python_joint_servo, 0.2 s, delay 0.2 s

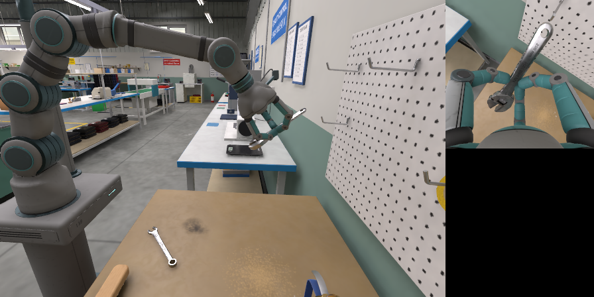R joints -9 13 13 75 9 41 90, 767 78 291, 60 20 -77, 12 -98 -16, 12, tips 0 -31 160, 7 3 159, -7 4 159. Camera 636 -570 467, -6 94 -34, 100 7 1
arm.servo_j([-0.155, 0.226, 0.219, 1.305, 0.157, 0.716, 1.576])
arm.gripper.move(0.012)
arm.move_thumb(0.000, -0.031, 0.160)
arm.move_index(0.007, 0.003, 0.159)
arm.move_middle(-0.007, 0.004, 0.159)

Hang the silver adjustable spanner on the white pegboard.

arm.servo_j([-0.177, 0.383, 0.166, 1.132, 0.034, 0.843, 1.694])
arm.gripper.move(0.000)
arm.move_thumb(0.000, -0.023, 0.155)
arm.move_index(-0.006, -0.003, 0.147)
arm.move_middle(0.005, -0.003, 0.149)
